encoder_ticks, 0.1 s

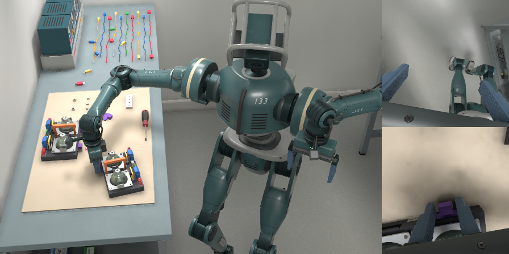R joints 41 80 -44 98 -98 89 59, 400 -471 30, 0 0 -100, -69 -72 0, 31. L joints -13 128 36 104 131 -97 33, 365 316 323, 0 0 -100, 0 -100 0, 110. Torso joints 366. Base. Camera 1486 542 1339, -69 -38 -61, -48 88 -1
2510,2954,1551,3169,930,3058,2723,31,1906,3505,2456,3235,3538,948,2427,110,366,0,0,2048

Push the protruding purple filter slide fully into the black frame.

2505,2962,1550,3185,934,3052,2733,31,1906,3505,2456,3235,3538,948,2427,110,366,0,0,2048
